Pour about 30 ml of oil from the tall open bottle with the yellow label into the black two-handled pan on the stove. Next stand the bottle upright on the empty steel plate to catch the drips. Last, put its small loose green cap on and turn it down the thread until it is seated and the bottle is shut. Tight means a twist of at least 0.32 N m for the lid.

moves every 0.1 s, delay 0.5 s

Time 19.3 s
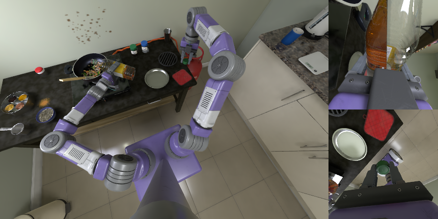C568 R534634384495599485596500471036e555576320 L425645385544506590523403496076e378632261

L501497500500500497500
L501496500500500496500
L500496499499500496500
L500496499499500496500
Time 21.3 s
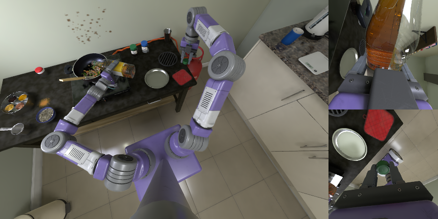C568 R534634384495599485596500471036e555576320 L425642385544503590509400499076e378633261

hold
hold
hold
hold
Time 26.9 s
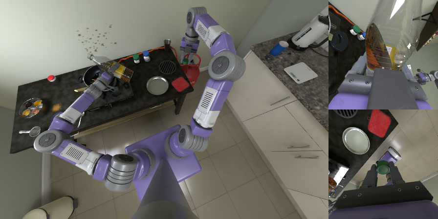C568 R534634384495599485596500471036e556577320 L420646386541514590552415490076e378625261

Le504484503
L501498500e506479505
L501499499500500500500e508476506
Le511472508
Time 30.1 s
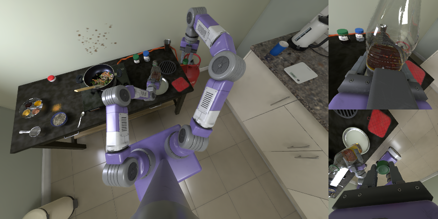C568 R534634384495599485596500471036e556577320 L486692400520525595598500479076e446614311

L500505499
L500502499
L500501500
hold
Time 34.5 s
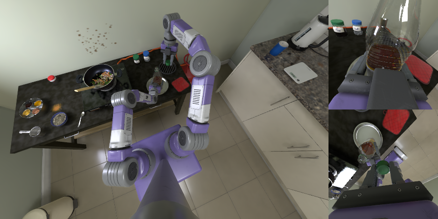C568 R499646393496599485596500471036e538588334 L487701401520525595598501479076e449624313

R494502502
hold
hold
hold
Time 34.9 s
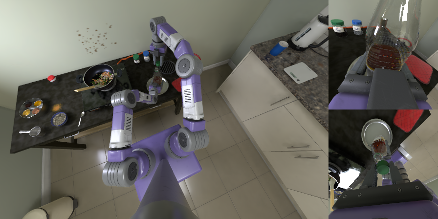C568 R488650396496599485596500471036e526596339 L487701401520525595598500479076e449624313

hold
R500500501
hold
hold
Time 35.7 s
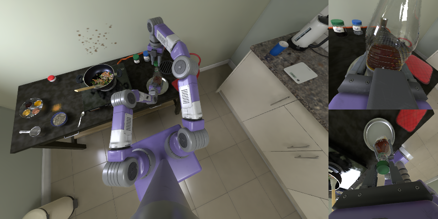C568 R486650396495599485596500471036e524598339 L487701401520525595598501479076e449624313

hold
hold
hold
hold
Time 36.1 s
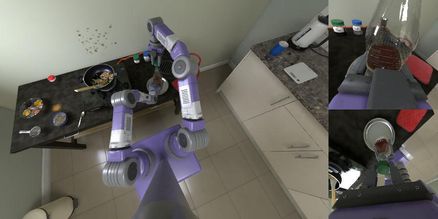C568 R486650396495599485596500471036e524598339 L487701401520525595598501479076e449624313

hold
hold
hold
hold
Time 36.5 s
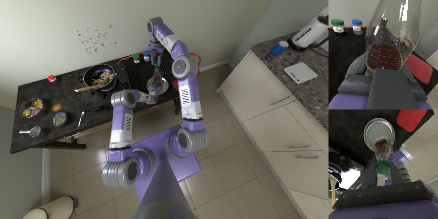C568 R486650396495599485596500471036e524598339 L487701401520525595598501479076e449624313

hold
hold
hold
hold
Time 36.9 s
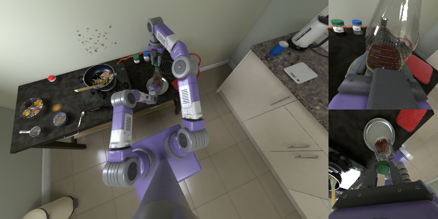C568 R486650396495599485596500471036e524598339 L487701401520525595598501479076e449624313

hold
hold
hold
hold
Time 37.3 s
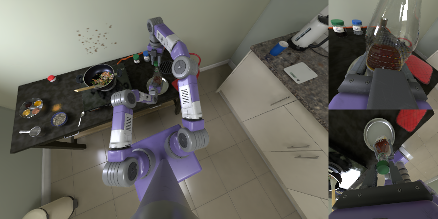C568 R486650396495599485596500471036e524598339 L487701401520525595598501479076e449624313

hold
hold
hold
hold
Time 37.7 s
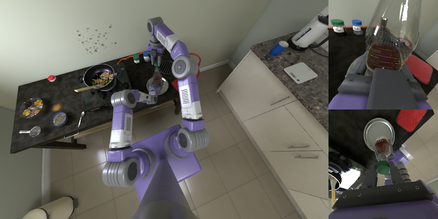C568 R486650396495599485596500471036e524598339 L487701401520525595598501479076e449624313

hold
hold
hold
hold
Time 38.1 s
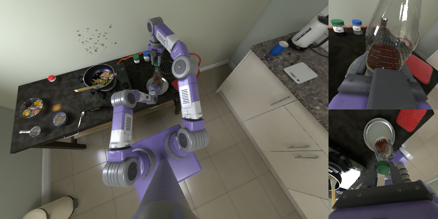C568 R486650396495599485596500471036e524598339 L487701401520525595598501479076e449624313

hold
hold
hold
hold
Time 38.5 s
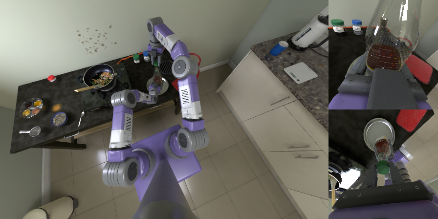C568 R486650396495599485596500471036e524598339 L487701401520525595598501479076e449624313

hold
hold
hold
hold
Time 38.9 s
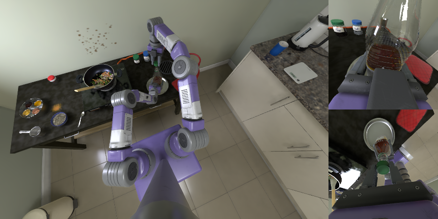C568 R486650396495599485596500471036e524598339 L487701401520525595598501479076e449624313

hold
hold
hold
hold
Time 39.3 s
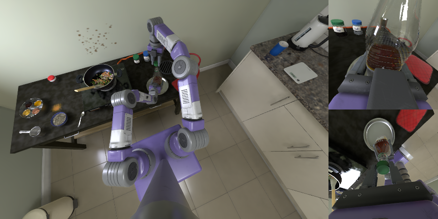C568 R486650396495599485596500471036e524598339 L487701401520525595598501479076e449624313

hold
hold
hold
hold
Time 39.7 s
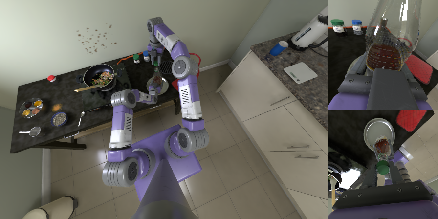C568 R486650396495599485596500471036e524598339 L487701401520525595598501479076e449624313

hold
hold
hold
hold
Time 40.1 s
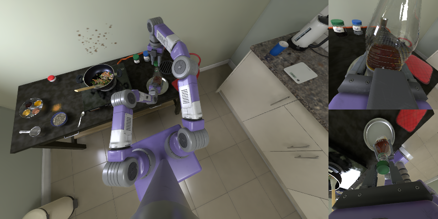C568 R486650396495599485596500471036e524598339 L487701401520525595598501479076e449624313

hold
hold
hold
hold
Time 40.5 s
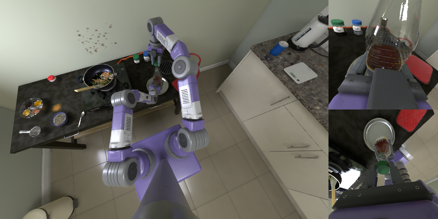C568 R486650396495599485596500471036e524598339 L487701401520525595598501479076e449624313

hold
hold
R500505501
R500509500
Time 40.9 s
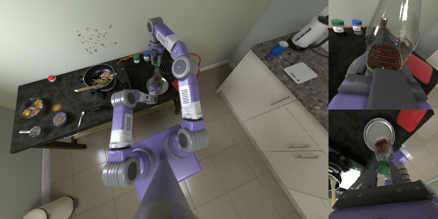C568 R486650396495599485596500471036e524598339 L487701401520525595598501479076e449624313

R500514500
R500517500
R500516500
R500512500
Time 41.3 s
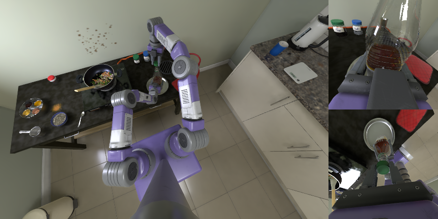C568 R486651396495599485596500471036e524598339 L487701401520525595598501479076e449624313

R500510500
R500510500
R501511502
R501512503
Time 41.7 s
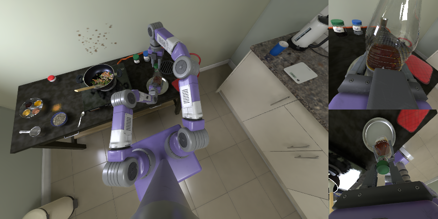C568 R486658396495599485596500471036e525599340 L487701401520525595598501479076e449624313

R501513503
L500501502500500500500
hold
hold
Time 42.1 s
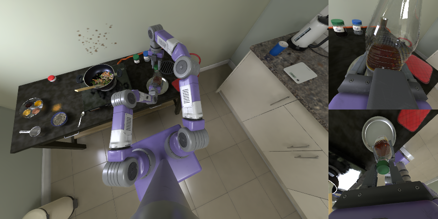C568 R486658396495599485596500471036e526599341 L487701401520525595598500479076e449624314

hold
hold
hold
hold
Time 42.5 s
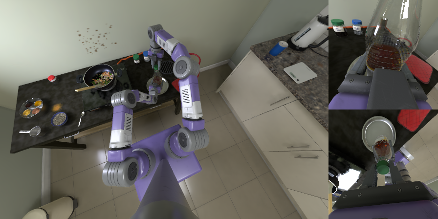C568 R486658396495599485596500471036e525599341 L487701401520525595598500479076e449625314

hold
hold
hold
hold
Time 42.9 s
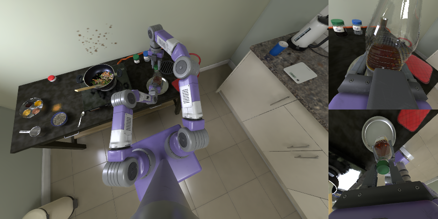C568 R486658396495599485596500471036e525599341 L487701401520525595598500479076e449624314

hold
hold
hold
hold
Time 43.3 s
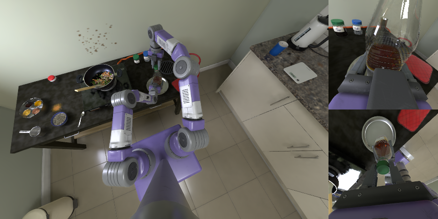C568 R486658396495599485596500471036e525599341 L487701401520525595598500479076e449624314

hold
hold
hold
hold
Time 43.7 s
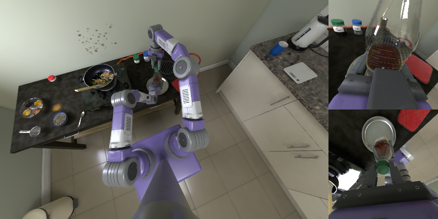C568 R486658396495599485596500471036e525599341 L487701401520525595598500479076e449624314

hold
hold
hold
hold
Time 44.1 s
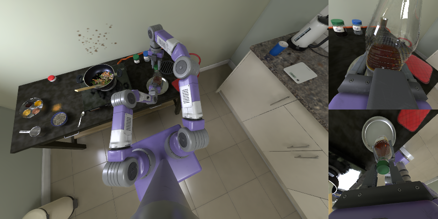C568 R486658396495599485596500471036e525599341 L487701401520525595598500479076e449624314

hold
hold
hold
hold
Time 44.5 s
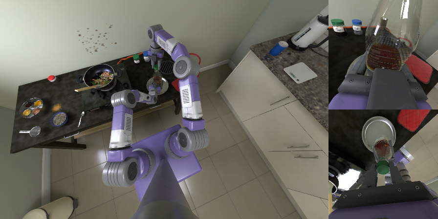C568 R486658396495599485596500471036e525599341 L487701401520525595598500479076e449624314

hold
hold
hold
hold
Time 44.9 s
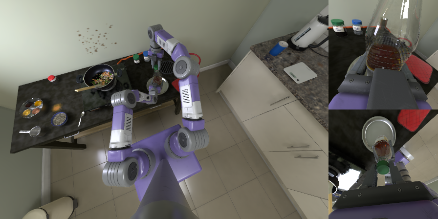C568 R486658396495599485596500471036e525599341 L487701401520525595598500479076e449624314

hold
hold
hold
hold
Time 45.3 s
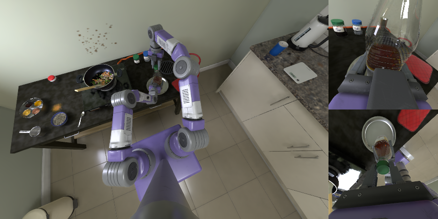C568 R486658396495599485596500471036e525599341 L487701401520525595598500479076e449624314

hold
hold
hold
hold
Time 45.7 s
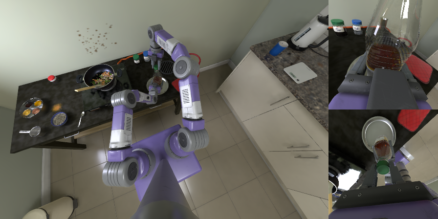C568 R486658396495599485596500471036e525599341 L487701401520525595598500479076e449624314

hold
hold
hold
hold
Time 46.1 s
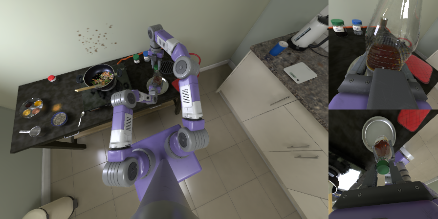C568 R486658396495599485596500471036e525599341 L487701401520525595598500479076e449624314

hold
hold
hold
hold
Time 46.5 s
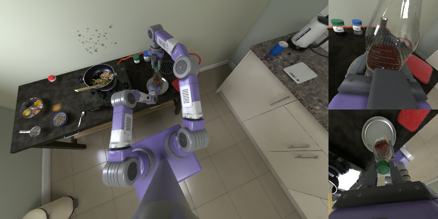C568 R486658396495599485596500471036e525599341 L487701401520525595598500479076e449624314

hold
hold
hold
hold
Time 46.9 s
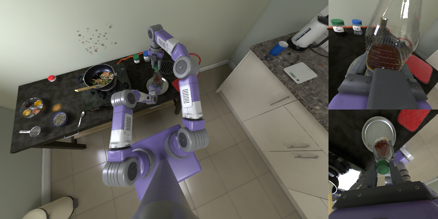C568 R486658396495599485596500471036e525599341 L487701401520525595598500479076e449624314

hold
hold
hold
hold
